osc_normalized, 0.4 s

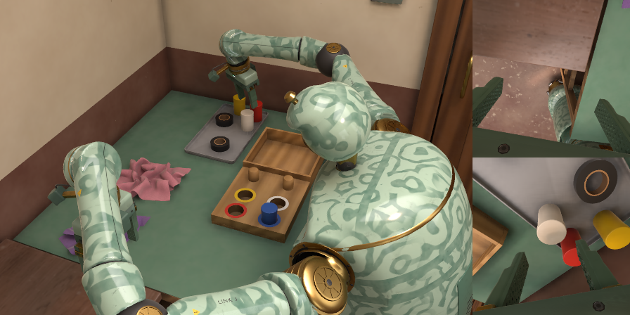R 620 -470 116, -10 -21 -97, 89 -46 1, 58. L 502 317 224, 0 0 -100, 0 -100 0, 110. Base. Camera -40 808 955, 39 -70 -59, -88 -47 -3

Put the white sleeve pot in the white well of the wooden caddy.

[-0.007, -0.012, -0.097, 0.000, 0.000, 0.000, -0.05, 0.000, 0.000, 0.000, 0.000, 0.000, 0.000, -1.00, 0.000, 0.000, 0.000]
